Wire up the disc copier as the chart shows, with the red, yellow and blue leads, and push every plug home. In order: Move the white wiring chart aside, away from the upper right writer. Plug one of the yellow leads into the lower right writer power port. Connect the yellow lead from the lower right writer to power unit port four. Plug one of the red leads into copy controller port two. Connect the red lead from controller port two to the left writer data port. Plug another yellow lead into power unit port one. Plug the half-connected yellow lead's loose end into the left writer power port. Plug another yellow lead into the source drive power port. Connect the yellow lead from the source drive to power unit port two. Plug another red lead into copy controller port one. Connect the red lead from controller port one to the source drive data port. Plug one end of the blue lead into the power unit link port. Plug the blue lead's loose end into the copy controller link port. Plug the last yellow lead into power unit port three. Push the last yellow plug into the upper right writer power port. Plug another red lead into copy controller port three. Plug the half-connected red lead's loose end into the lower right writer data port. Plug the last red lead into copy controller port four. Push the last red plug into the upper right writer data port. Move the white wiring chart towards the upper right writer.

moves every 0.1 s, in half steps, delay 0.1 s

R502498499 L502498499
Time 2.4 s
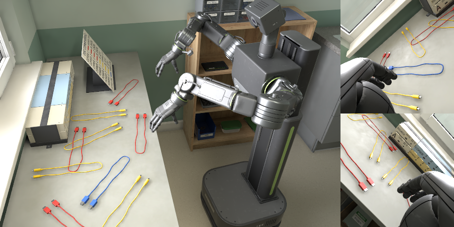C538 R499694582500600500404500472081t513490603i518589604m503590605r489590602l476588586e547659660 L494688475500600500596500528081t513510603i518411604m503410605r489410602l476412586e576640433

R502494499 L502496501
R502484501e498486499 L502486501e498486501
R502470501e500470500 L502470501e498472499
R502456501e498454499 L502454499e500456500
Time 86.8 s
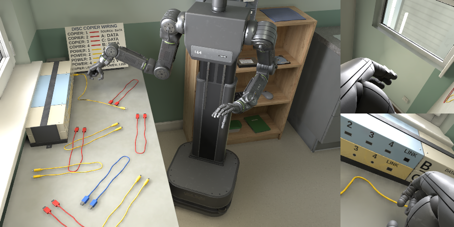C538 R399725615497598479400498509013t514521591i514557592m505536562r492534555l482533550e494708620 L554712509445549432551584520081t513510603i518411604m503410605r489410602l476412586e629694602

R537502454498456499500e516462590
R537504454498456499500e511456588
R537504454499456497500e501450584
R537506454499456497500e496456565
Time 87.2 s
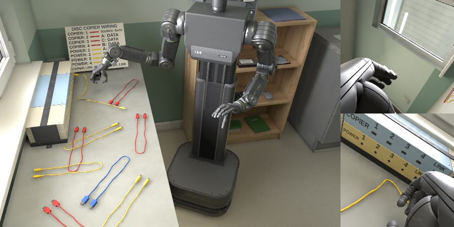C538 R406726607503598479402498480013t514521591i514557592m505536562r492534555l482533550e498702636 L554712509445549432551584520081t513510603i518411604m503410605r489410602l476412586e629694602

R537506454499456497500e494470543
R535506454498456499500
R535508454500456500500
R535508454500456500500
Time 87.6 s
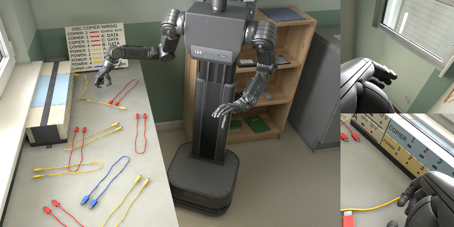C538 R413727599509598481411499454013t514521591i514557592m505536562r492534555l482533550e497695645 L554712509445549432551584520081t513510603i518411604m503410605r489410602l476412586e629694602

R537510454501456498500
R537510454501456498500
R535512456501456498500
R535514456500456500500
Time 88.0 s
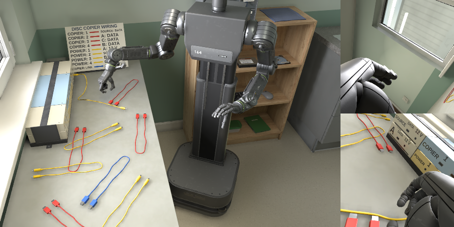C538 R420729590514598485428500431013t514521591i514557592m505536562r492534555l482533550e495694647 L554712509445549432551584520081t513510603i518411604m503410605r489410602l476412586e629694602

R534520457500456500500
R531522459500458500500
R523524468501464498500
R515522478501474498500e474492501
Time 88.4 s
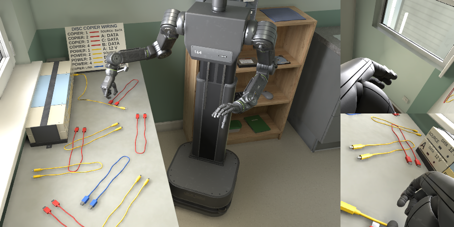C538 R426732583517598490449500414013t514521591i514557592m505536562r492534555l482533550e490693647 L554712509445549432551584520081t513510603i518411604m503410605r489410602l476412586e629694602

R508514490500484500500e483490504
Re492494505
R503500499
hold
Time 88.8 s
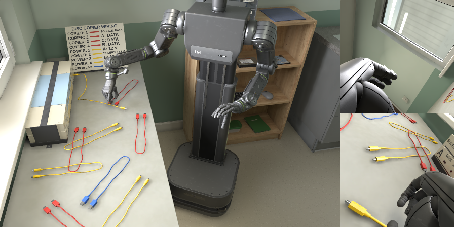C538 R427735580519598492461500408013t514521591i514557592m505536562r492534555l482533550e487691648 L554712509445549432551584520081t513510603i518411604m503410605r489410602l476412586e629694602

hold
R514510492
R527522487
R534532483498500499500
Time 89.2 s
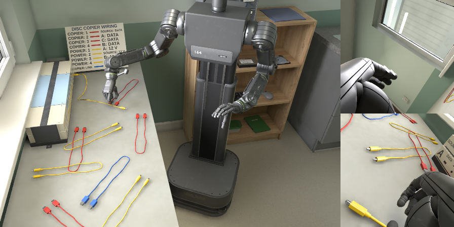C538 R428736580519598492461500408013t514521591i514557592m505536562r492534555l482533550e487692648 L554712509445549432551584520081t513510603i518411604m503410605r489410602l476412586e629694602

R532534485
R521532489
R511528494
R503522497
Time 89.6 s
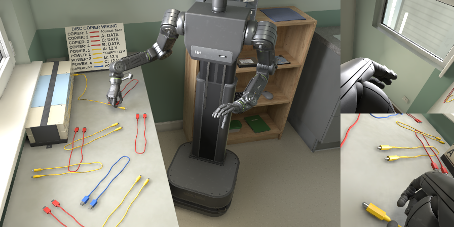C538 R434742577519598492461500408013t514521591i514557592m505536562r492534555l482533550e492694646 L554712509445549432551584520081t513510603i518411604m503410605r489410602l476412586e629694602

R502518501t500502500i500497500
R502512501t501504500i501495500
Ri501495500
R501502498t500503500i500495500
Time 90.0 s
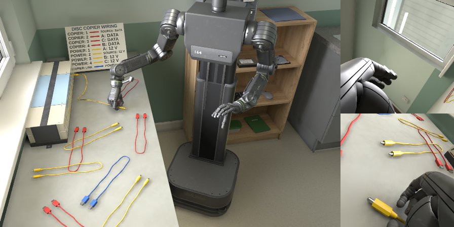C538 R434745577519598491461500408010t514523591i514555592m505536562r492534555l482533550e492695646 L554712509445549432551584520081t513510603i518411604m503410605r489410602l476412586e629694602

Rt500502500i500495500
Rt500502500i501495500
Rt500503500i501495500
Ri501495500
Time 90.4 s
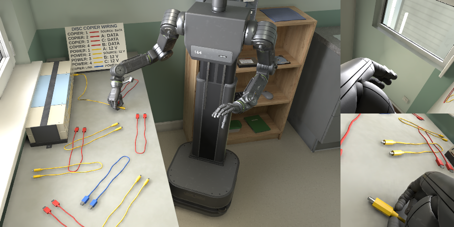C538 R434746577519598491461500408004t515526591i515549592m505536562r492534555l482533550e492695645 L554712509445549432551584520081t513510603i518411604m503410605r489410602l476412586e629694602

Rt500504500i500495500
Rt500504499
Rt500503498i500497498
Rt501510494i502490493m500500498r500500499l500501498
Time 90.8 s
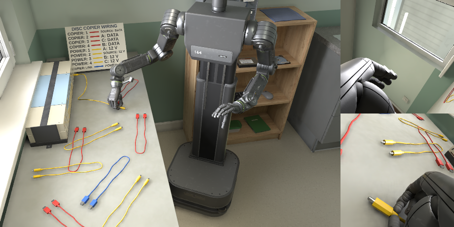C538 R434746577519598491461500408000t514529591i516544593m505536562r492534555l482533550e492695645 L554712509445549432551584520081t513510603i518411604m503410605r489410602l476412586e629694602

Rt502516490i503485488m500500497r500500497l500500498
R500492500t503517490i504484488l501500498
R500486500t502517490m500500497l501500498
R503476499r500500498
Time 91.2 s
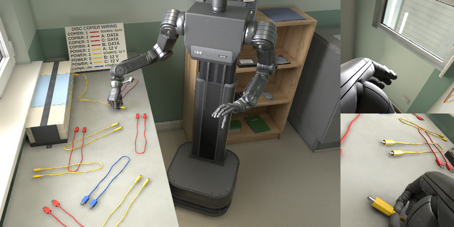C538 R434746577519598491461500408000t515531590i516543591m505536560r492534553l482533548e492695646 L554712509445549432551584520081t513510603i518411604m503410605r489410602l476412586e629694602

R503470499m500500497r500500498l500500498
R503464499i504484488r500500498l500500498
R501464498
R501474498m500500498r500500498l500500498
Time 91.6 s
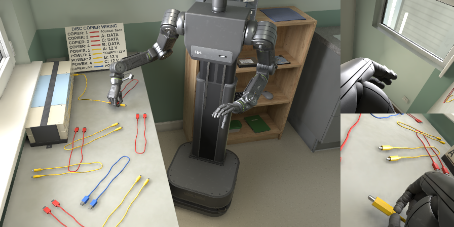C538 R434741577519598491461500408000t515531590i516543591m505537556r492534550l483533546e492693647 L554712509445549432551584520081t513510603i518411604m503410605r489410602l476412586e629694602

R500488500501500498500
R500496500
Rt502518489m500501498r499501499l500501499
hold
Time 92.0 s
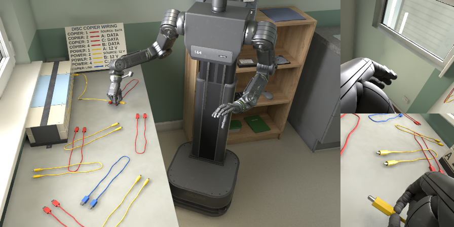C538 R434737577520598492461500408000t515531590i516543591m505537555r492534549l482533544e491693648 L554712509445549432551584520081t513510603i518411604m503410605r489410602l476412586e629694602

R501498498500502500500
R497492501500508500500
R494486504499518502500r500501499l500501499
R486482508499530502500
